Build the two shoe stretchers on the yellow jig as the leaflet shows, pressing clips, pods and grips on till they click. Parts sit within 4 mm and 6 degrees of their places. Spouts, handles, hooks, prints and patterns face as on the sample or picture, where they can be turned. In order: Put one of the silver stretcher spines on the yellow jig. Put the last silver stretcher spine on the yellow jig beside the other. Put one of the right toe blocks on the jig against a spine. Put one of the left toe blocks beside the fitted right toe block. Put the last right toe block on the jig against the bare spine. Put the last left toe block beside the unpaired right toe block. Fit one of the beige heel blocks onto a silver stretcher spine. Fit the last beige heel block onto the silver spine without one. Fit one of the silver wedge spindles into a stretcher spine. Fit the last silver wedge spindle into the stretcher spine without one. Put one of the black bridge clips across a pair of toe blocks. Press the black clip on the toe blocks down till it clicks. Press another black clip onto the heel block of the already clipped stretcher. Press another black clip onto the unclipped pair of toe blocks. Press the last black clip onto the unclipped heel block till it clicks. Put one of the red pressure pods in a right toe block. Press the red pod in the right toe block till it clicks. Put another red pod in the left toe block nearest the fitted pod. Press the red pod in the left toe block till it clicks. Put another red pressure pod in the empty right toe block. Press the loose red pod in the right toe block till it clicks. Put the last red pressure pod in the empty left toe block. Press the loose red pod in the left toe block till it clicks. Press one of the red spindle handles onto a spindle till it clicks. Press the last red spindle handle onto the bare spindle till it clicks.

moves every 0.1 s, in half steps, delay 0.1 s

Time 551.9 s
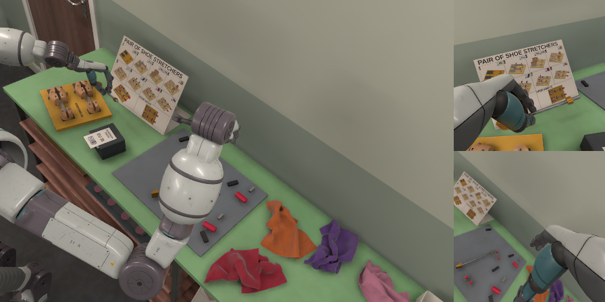C548 R518711439499600500546500589119t521486652i530630654m506630655e474747360 L395788588534592479431509428002t521454653i533433654m509429652e247727565

L401510561493504488500
L408512557493504488500
L425520547492504491500
L441526535493504492500
L467530519
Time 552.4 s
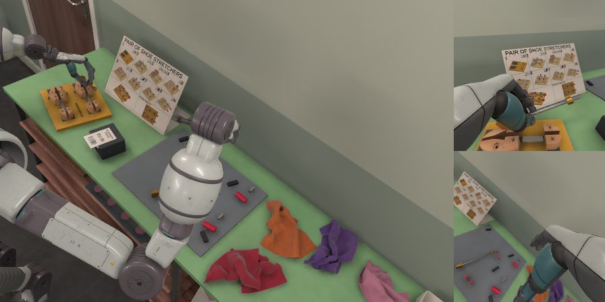C548 R518711439499600500546500589119t521486652i530630654m506630655e474747360 L373791601542586472430512430002t521454653i533433654m509429652e227726558

L485528509
L498520501500500500500
hold
hold
hold
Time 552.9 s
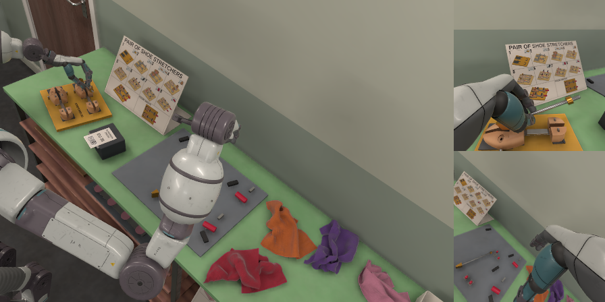C548 R518711439499600500546500589119t521486652i530630654m506630655e474747360 L370796603543585471429512430002t521454653i533433654m509429652e225729557

hold
hold
L502498499
hold
hold
L500500500
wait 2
L503504501499504503500
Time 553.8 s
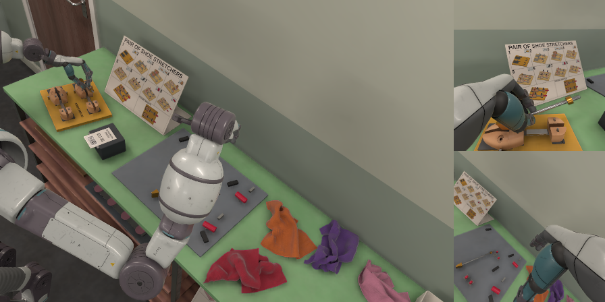C548 R518711439499600500546500589119t521486652i530630654m506630655e474747360 L370796603543585471429512430002t521454653i533433654m509429652e225729557

L507510500499508505500
L505512501498508504500
L500508504
L495504508
L494500510
